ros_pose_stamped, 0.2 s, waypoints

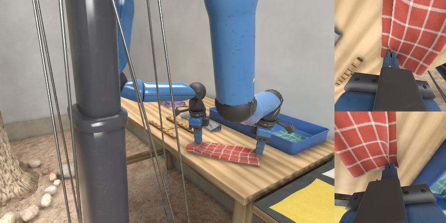R 496 -56 21, 10 13 -99, 81 57 16, 2. L 352 148 22, 16 6 -99, -81 -57 -16, 2. Base. Camera -291 -583 478, 52 79 -32, 84 -54 1
right_pose: {position: {x: 0.4956, y: -0.0556, z: 0.0210}, orientation: {x: 0.458, y: 0.885, z: 0.082, w: 0.012}}
right_gripper: {position: 0.0019}
left_pose: {position: {x: 0.3519, y: 0.1482, z: 0.0216}, orientation: {x: -0.884, y: 0.461, z: -0.057, w: 0.062}}
left_gripper: {position: 0.0018}
base: {forward: 0.0000, left: 0.0000, turn_left: 0.000}

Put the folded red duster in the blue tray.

right_pose: {position: {x: 0.4966, y: -0.0550, z: 0.0207}, orientation: {x: 0.462, y: 0.883, z: 0.082, w: 0.012}}
right_gripper: {position: 0.0000}
left_pose: {position: {x: 0.3546, y: 0.1499, z: 0.0213}, orientation: {x: -0.882, y: 0.465, z: -0.055, w: 0.058}}
left_gripper: {position: 0.0003}
base: {forward: 0.0002, left: 0.0001, turn_left: 0.000}
